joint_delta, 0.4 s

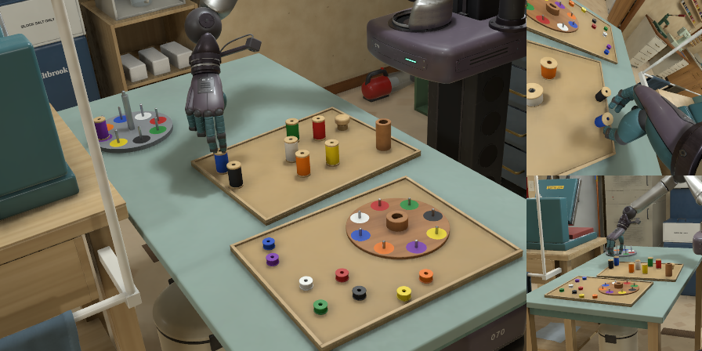R joints 46 60 50 91 -11 32 -70, 582 -3 860, 0 0 -100, 50 86 0, 36, tips 15 21 124, 24 72 125, 6 72 125, -10 41 65, -21 39 59. Torso joints 676. Base. Camera 1058 1156 1501, -38 -77 -51, -87 49 -10

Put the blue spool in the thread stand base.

R493518492493495491495501t500499500i500500500m500501500r500500500l500500500 B500500500
